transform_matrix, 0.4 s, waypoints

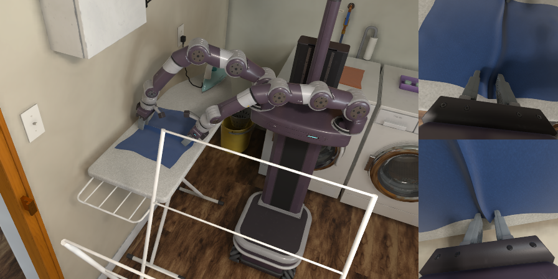R 251 -698 896, -1 -26 -97, 100 -3 0, 29. L 264 -457 898, -2 -56 -83, -100 3 0, 37. Camera 1424 83 1945, -73 -27 -63, -39 92 5
right matrix: 0.028 1.000 -0.006 0.251 0.965 -0.028 -0.259 -0.698 -0.259 0.001 -0.966 0.896; gripper: 0.029
left matrix: -0.029 -0.999 -0.019 0.264 -0.828 0.035 -0.559 -0.457 0.559 -0.001 -0.829 0.898; gripper: 0.037

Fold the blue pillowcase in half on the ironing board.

right matrix: 0.027 1.000 -0.005 0.251 0.968 -0.028 -0.251 -0.697 -0.251 0.002 -0.968 0.891; gripper: 0.009
left matrix: -0.036 -0.999 -0.020 0.263 -0.832 0.041 -0.553 -0.456 0.554 -0.004 -0.833 0.894; gripper: 0.018
